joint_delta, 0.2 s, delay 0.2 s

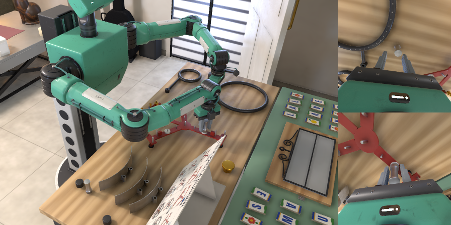R joints 83 6 -84 75 81 -94 -77, 627 61 76, 1 -2 -100, 57 82 -1, 32. L joints 88 58 -91 105 -92 88 -133, 569 323 90, 0 0 -100, 0 -100 0, 44. Torso joints 560. Base. Camera 968 -973 1006, -36 70 -62, 88 48 3

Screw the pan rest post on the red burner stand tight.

R509503486501513513008500 B500500500
